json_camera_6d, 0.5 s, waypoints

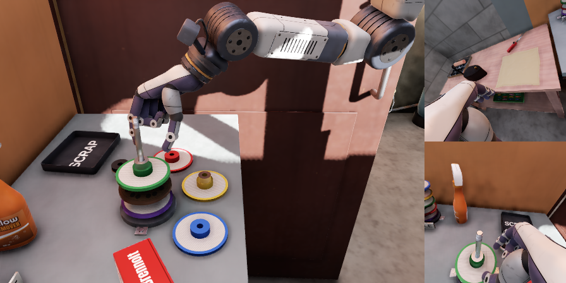R -104 -2 550, -16 98 14, -91 -20 36, 27, tips 15 17 124, 15 76 125, 6 43 74, -10 40 66, -22 39 59. L 248 172 83, 2 85 52, 85 -29 45, 96, tips 15 12 123, 21 -106 124, 4 -106 125, -13 -107 122, -28 -104 102. Base. Camera 410, -1 -85 -52
{"right": {"position": [-0.104, -0.002, 0.550], "rotation": [-0.375, 0.070, -0.924, -0.913, -0.200, 0.355], "gripper": 0.027, "thumb": [0.015, 0.017, 0.124], "index": [0.015, 0.076, 0.125], "middle": [0.006, 0.043, 0.074], "ring": [-0.010, 0.040, 0.066], "little": [-0.022, 0.039, 0.059]}, "left": {"position": [0.248, 0.172, 0.083], "rotation": [-0.531, -0.433, 0.728, 0.847, -0.287, 0.447], "gripper": 0.096, "thumb": [0.015, 0.012, 0.123], "index": [0.021, -0.106, 0.124], "middle": [0.004, -0.106, 0.125], "ring": [-0.013, -0.107, 0.122], "little": [-0.028, -0.104, 0.102]}, "base": [0.000, 0.000, 0.000]}

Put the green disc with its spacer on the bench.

{"right": {"position": [-0.116, 0.035, 0.540], "rotation": [-0.375, 0.070, -0.924, -0.913, -0.203, 0.355], "gripper": 0.016, "thumb": [0.015, 0.024, 0.124], "index": [0.015, 0.070, 0.125], "middle": [0.006, 0.043, 0.074], "ring": [-0.010, 0.040, 0.067], "little": [-0.021, 0.039, 0.059]}, "left": {"position": [0.248, 0.172, 0.083], "rotation": [-0.531, -0.434, 0.727, 0.847, -0.287, 0.447], "gripper": 0.096, "thumb": [0.015, 0.012, 0.123], "index": [0.021, -0.106, 0.124], "middle": [0.004, -0.106, 0.125], "ring": [-0.013, -0.107, 0.122], "little": [-0.028, -0.104, 0.102]}, "base": [0.000, 0.000, 0.000]}
